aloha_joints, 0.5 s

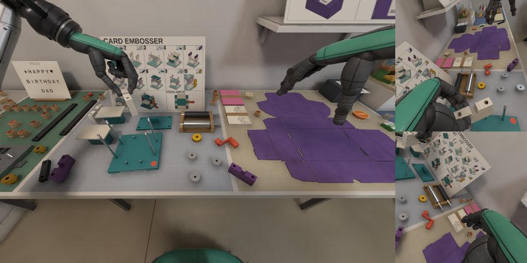R joints 106 82 -57 129 -81 81 -158, 430 -227 229, 0 0 -100, 87 49 0, 96, tips 15 -12 123, 21 106 124, 4 106 125, -13 107 122, -28 104 102. L joints 80 43 -29 87 99 -103 -10, 528 198 203, -30 -18 -94, -53 85 1, 10, tips 16 -33 124, 24 -58 126, 7 -59 125, -10 -43 56, -22 -42 51. Torso joints 147. Base. Head 0 32. Camera 200 0 384, 69 0 -72, 0 -100 0
[1.390, 0.756, -0.501, 1.525, 1.727, -1.795, -0.174, 0.11, 0.016, -0.033, 0.124, 0.024, -0.058, 0.126, 0.007, -0.059, 0.125, -0.010, -0.043, 0.056, -0.022, -0.042, 0.051, 1.855, 1.425, -0.999, 2.254, -1.413, 1.421, -2.765, 1.00, 0.015, -0.012, 0.123, 0.021, 0.106, 0.124, 0.004, 0.106, 0.125, -0.013, 0.107, 0.122, -0.028, 0.104, 0.102, 0.147, 0.000, 0.000, 0.000, -0.001, 0.553]

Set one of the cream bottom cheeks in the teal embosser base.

[1.463, 0.701, -0.692, 1.511, 1.894, -1.824, -0.392, 0.00, 0.020, -0.061, 0.113, 0.021, -0.044, 0.120, 0.006, -0.046, 0.119, -0.011, -0.043, 0.055, -0.022, -0.042, 0.051, 1.855, 1.426, -0.999, 2.254, -1.413, 1.421, -2.765, 1.00, 0.015, -0.012, 0.123, 0.021, 0.106, 0.124, 0.004, 0.106, 0.125, -0.013, 0.107, 0.122, -0.028, 0.104, 0.102, 0.147, 0.000, 0.000, 0.000, 0.001, 0.553]
